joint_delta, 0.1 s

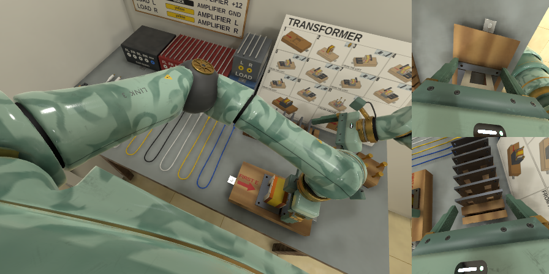R joints 66 34 -79 61 -80 68 -102, 554 -145 55, -1 71 -71, 100 1 0, 110. L joints 77 -11 -105 83 99 -92 -143, 329 -128 47, 0 0 -100, -100 -1 0, 95. Torso joints 336. Base. Head 25 60. Camera 128 29 575, 46 22 -86, 43 -90 0

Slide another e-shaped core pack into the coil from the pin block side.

R494490500490500493498500 L497505498503495503498490 B500500500 E501500
